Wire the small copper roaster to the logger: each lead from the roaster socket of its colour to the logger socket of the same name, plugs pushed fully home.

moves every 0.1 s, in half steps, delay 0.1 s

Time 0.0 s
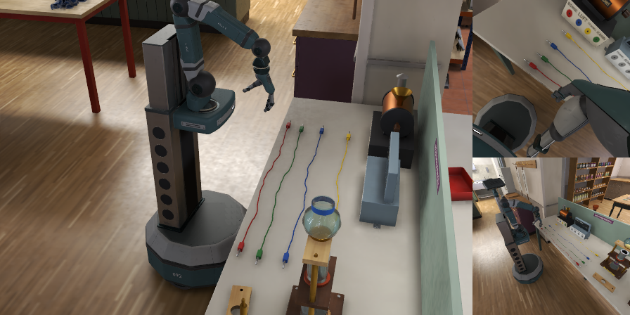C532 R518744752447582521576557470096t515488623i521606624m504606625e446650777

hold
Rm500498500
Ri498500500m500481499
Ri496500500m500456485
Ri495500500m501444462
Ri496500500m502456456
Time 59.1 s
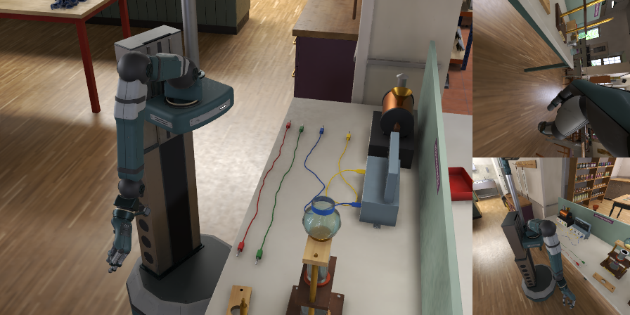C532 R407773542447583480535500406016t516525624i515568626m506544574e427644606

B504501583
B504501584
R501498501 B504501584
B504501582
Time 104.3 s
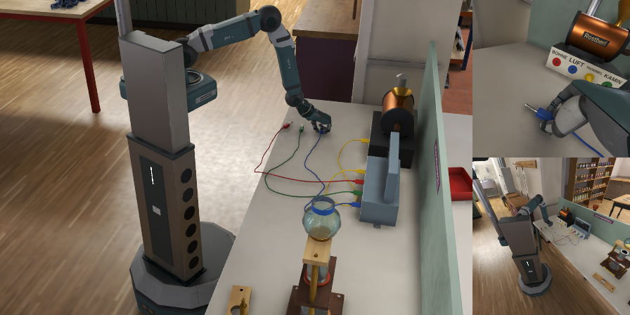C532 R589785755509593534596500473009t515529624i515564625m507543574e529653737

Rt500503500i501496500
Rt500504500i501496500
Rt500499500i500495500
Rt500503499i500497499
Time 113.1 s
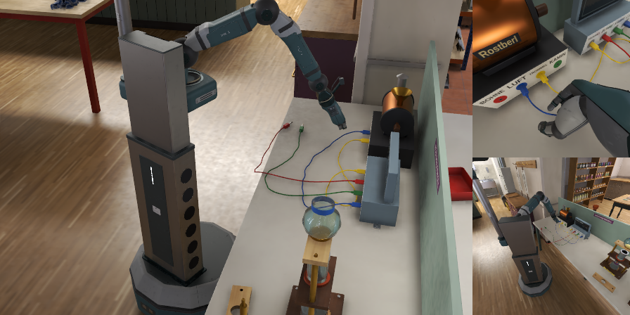C532 R606766740533571562531554422015t515525624i515569626m506543573e525642727

R451502521483466489500
R453502522484466488500
R453506522483468489500
R453508522483468489500
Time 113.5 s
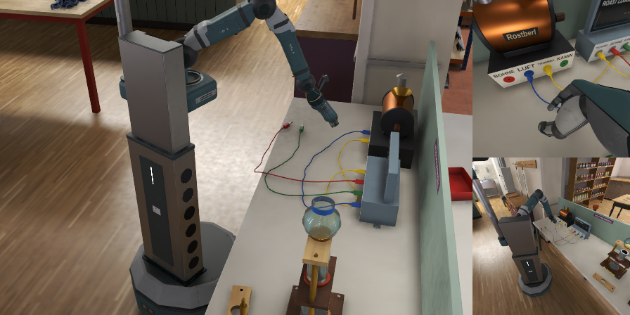C532 R595766744524576560554541426016t515525624i515568626m506544574e523638729

R453508522483468489500
R453510522481468488500
R455512523481468488500
R452514524481468488500
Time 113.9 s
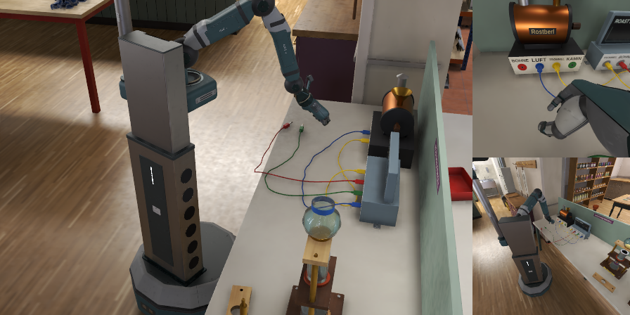C532 R585768748517582555573527437016t515525624i515568626m506544575e522637732

R453514522481468488500
R453516522481468488500
R455516523481468488500
R458514521483472489500
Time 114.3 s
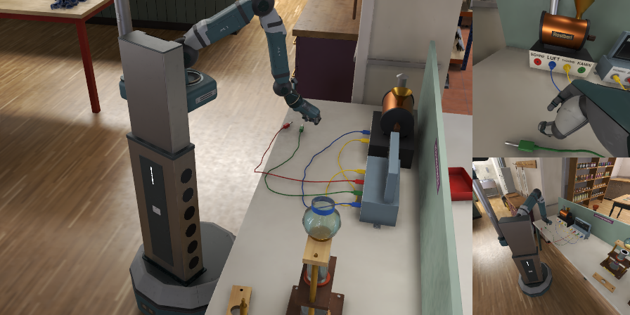C532 R575771752512588547588512454016t515525624i515568626m506544575e522637735

R465512518486476489500
R473510513491482492500
R482508510493488496500
R491504506
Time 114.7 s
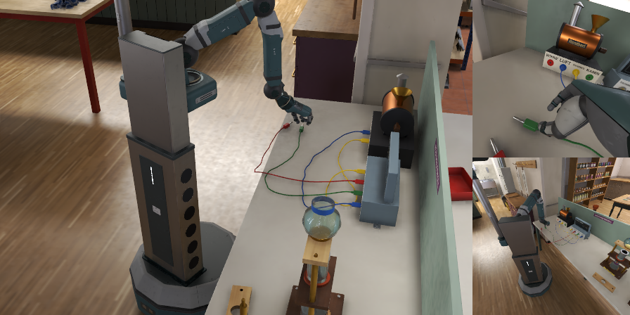C532 R568774755512591539595501469016t515525624i515568626m506544575e523639738

hold
hold
hold
R501510506500498500500
R503524511
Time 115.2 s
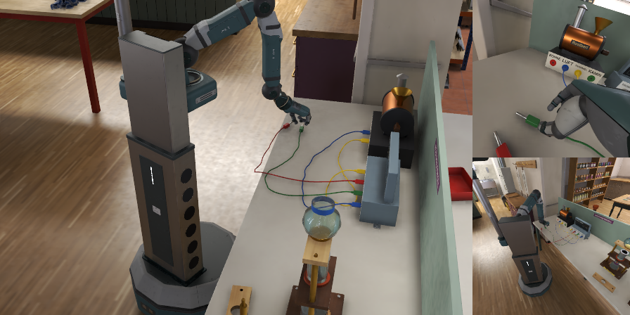C532 R567774755511592538596500471016t515525624i515568626m506544575e523640738

R504536517500496500500
R505544518500496500500i500498500
R505540515500496500500t500504500i500495499m500500499
R503530511i500494500m500500499
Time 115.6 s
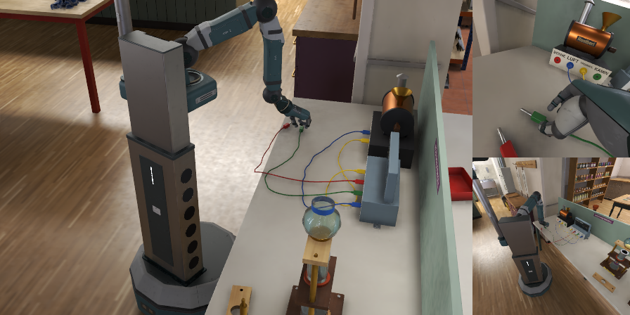C532 R567781758510592538597500474016t515525624i515568626m506544575e525646741

R500516507t500504500i500494500m500499500
Rt500504500m500500501
Ri501494500
Rt500504500i501494500
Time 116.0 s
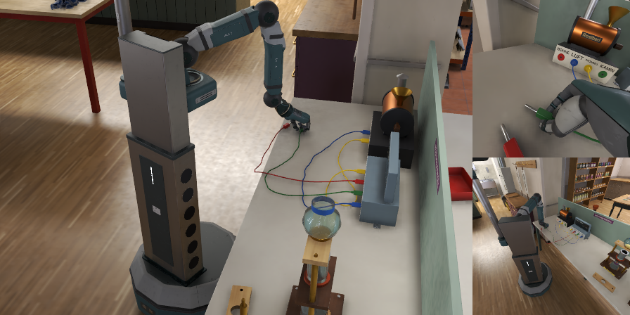C532 R568785760510592538597500475008t515530624i515562626m506543574e527650742

R500502500t500504500i501494500
Rt500502500i501497499
Rt500506498i501493497m500500498
Rt500510497i501489496m500500497
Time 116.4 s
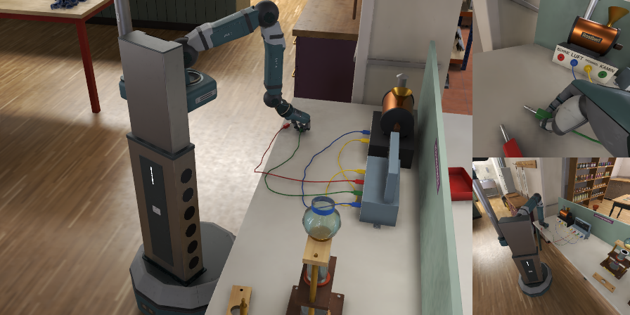C532 R568785760510592538597500475005t516531625i516559626m506544575e527650742

Rt500511497i501489496
Ri502489496m500500497
Rm500500497
Rt501511497m500500497
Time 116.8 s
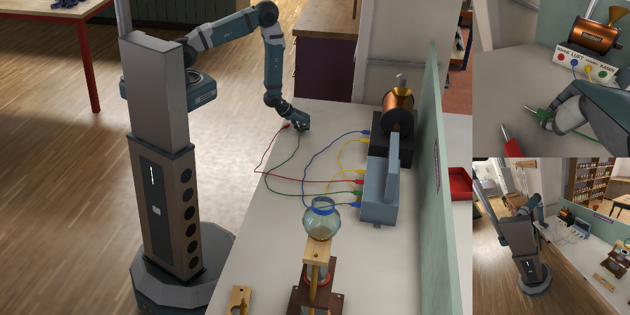C532 R568785760510592538597500475004t516532624i516558625m506544572e527650742

R500500500t501514496i502487496m500500497
R499488494502504501500t502519493i503482493m500500497
R499472490505508503500t501517494i502484494m500500497
R501458479508516505500t501511497i501489496m500500497
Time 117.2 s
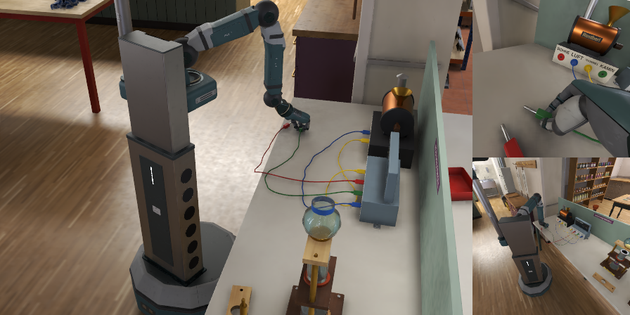C532 R568784760510592539597501474004t516532624i516558626m506544568e526650742

R505452473511522509500t501508498i501491497m500500497
R511456467514528511500m500500497
R516466463516530512500
R521476459516532512500i501491497m500501498
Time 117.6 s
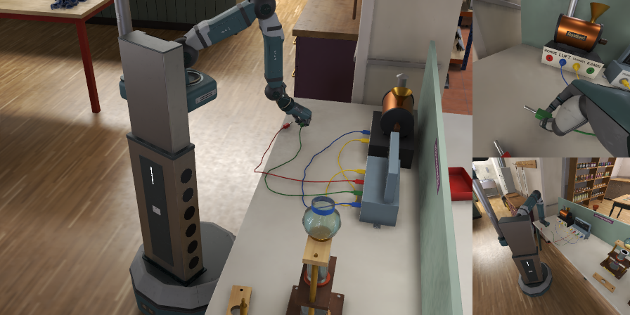C532 R569775755511589545591509461004t515532624i516558626m507544565e523640738

R524482458516532512500
R527488458516534512500
R527492458517534511500
R528494456515532510500
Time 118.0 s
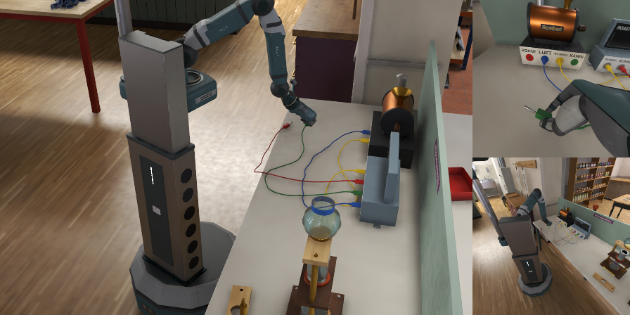C532 R574771747514584552578522442005t515532624i516558626m507545563e522636732

R528496456515532510500
R528498456515534510500
R527498458514534511500
R527500458514534511500
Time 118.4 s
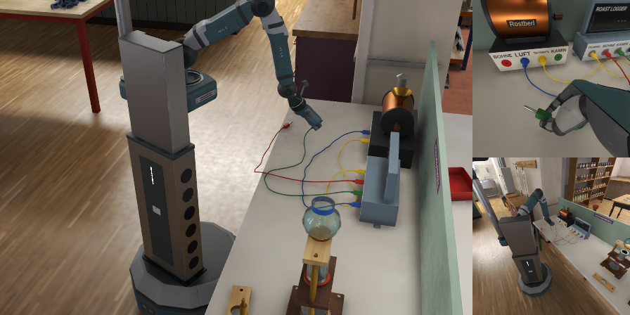C532 R580770739522579557560535428005t515532624i516558626m507545563e522636727

R527502458515534510500
R528504456514534509500
R528506456514534509500
R528508456514534509500
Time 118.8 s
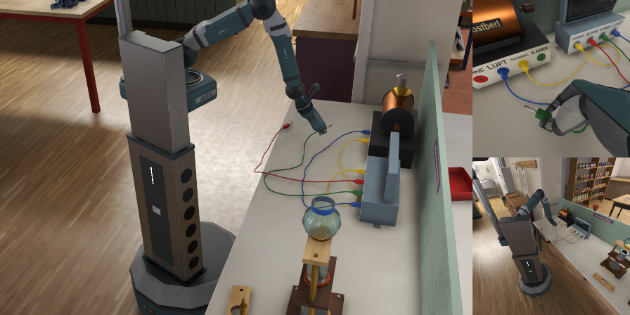C532 R586770731531575559539547421005t516532624i516558626m507545563e523637723

R527508458514534509500t501511497
R527510458514534509500t501510497i501492497
R527512458514534509500i502491497
R529512457514534509500t502512496i502488496
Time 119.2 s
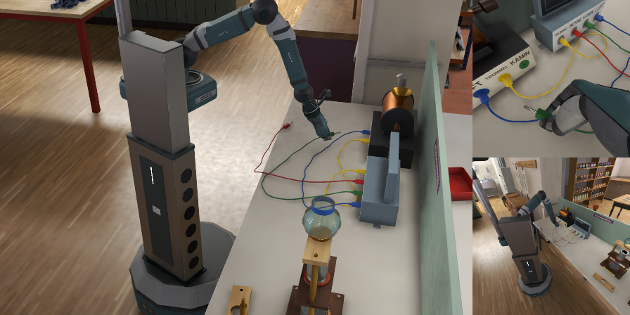C532 R592772722541571557515557419005t516532624i516558626m507545563e524641719

R529512457512534510500t502514496i502486495
R537514457511536509500t502516495i502484494
R543518458512534507500t502517494i503482493
R554518468508526505500t502519493i503480492
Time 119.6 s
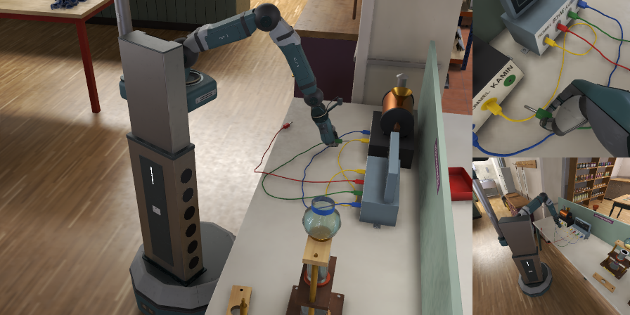C532 R599775713550569552491564424004t516533624i516558626m507545563e526646715

R560516476505518503500
R551510483503510502500
R534502488
R516498493t502515495i503483494
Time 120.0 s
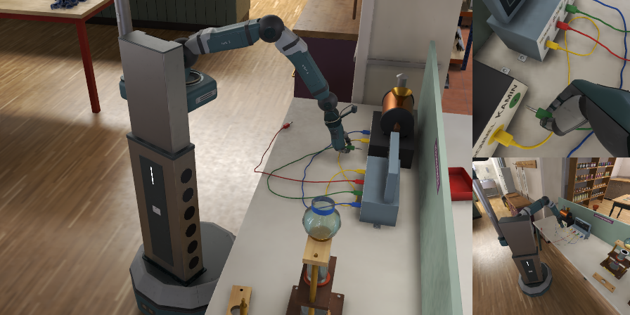C532 R610778708555569548478567429003t516533624i516558626m507545563e530655713

Rt501509497i502489496
Rt501507498i502491497
Rt501508498
R500500500
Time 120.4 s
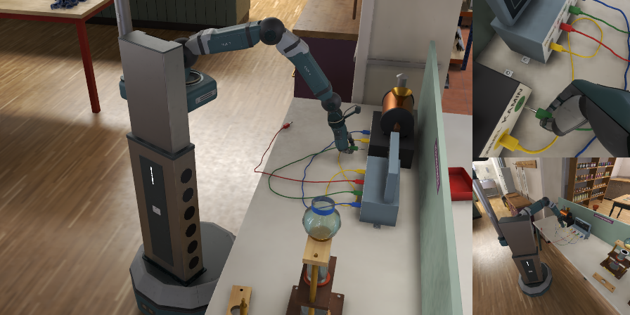C532 R613778707555569548478567429004t516532624i516558626m507545563e530657712

R508500498
R517500496
R522500495
R519498496
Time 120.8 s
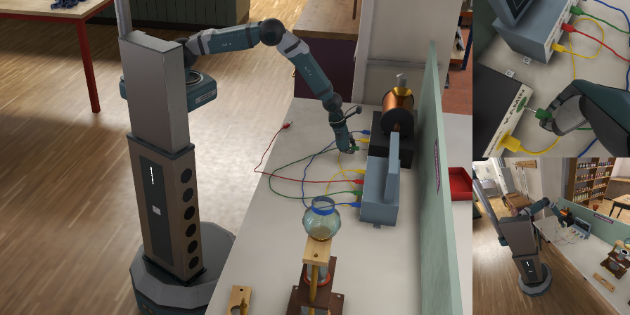C532 R614778707555569548478567429005t516532624i516558626m507545563e530658712

R512498496
hold
R500500500
hold
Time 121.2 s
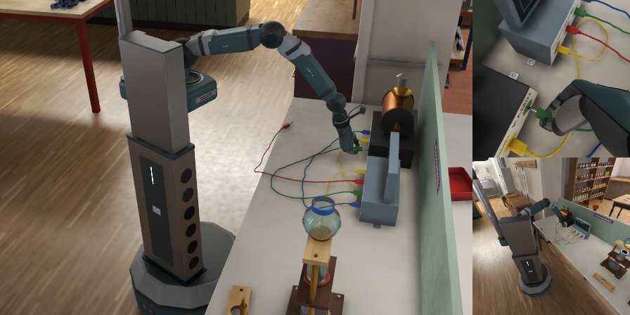C532 R617778706555569548478567429005t516532624i516558626m507545563e531660712

Rt501511497i501489497
R507498500t502518494i503483493m500500501
R514498497t502521493i503479492
R519498496t502521492i503478491
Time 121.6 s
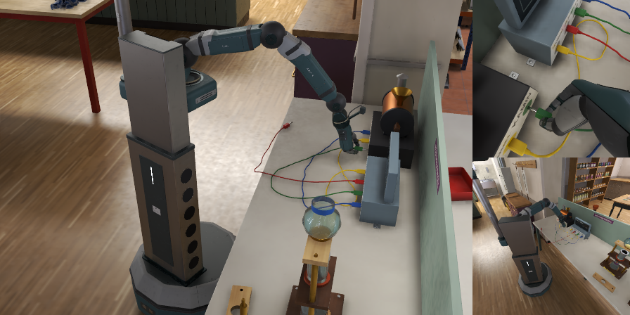C532 R617778706555569548478567429004t516533624i516558626m507545563e531660712

R525496494499500497500t503526490i504475489
R525498494t504529488i505470485m500500499
R527496495t505532485i498465480
R528496496t510535482i505462477
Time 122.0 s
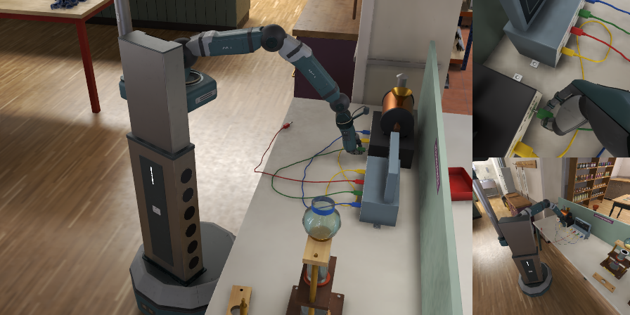C532 R621778705555569548478567429002t512534624i519559626m507545563e532663712

R528498496t513539478i509459474
R523500498t513541477i510458473
hold
Rt513540477
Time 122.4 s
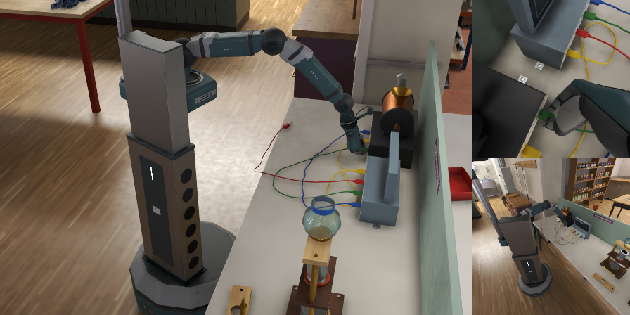C532 R624778704555569548478567429002t511535623i516559626m507545563e532666711

hold
Rt513538479i509460476
R506498502t513532485i507466482
R502500501t513525490i506472487
R499502502t512520492i504477490
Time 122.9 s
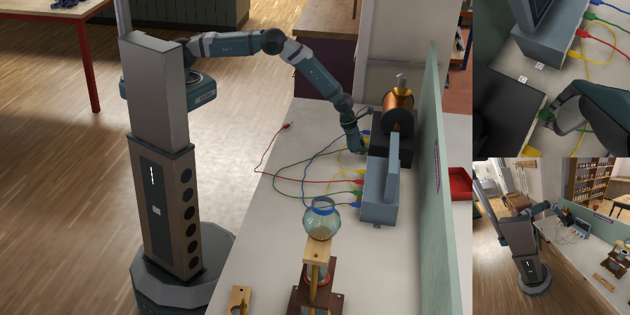C532 R624777704555569548478567429002t511535623i516559626m507545563e532666711

R494502501t511518494i503480492
Rt511516494i503482493
Rt509515495i501483494
Rt508514496i502486495
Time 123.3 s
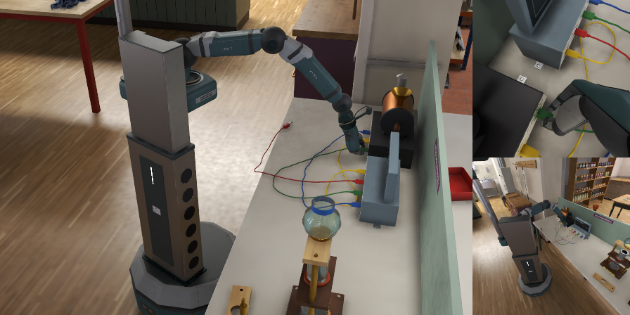C532 R623778704555568548479567429003t515533624i516558626m507545562e532665711

Rt507513496
Rt505510498i502490497
Rt501504499i500497499
R498498499t499499500i500501500
Rt499497500i499503500
R497496498t500495500i500505500
R490490496500498500500t500491499i500511499m500499505
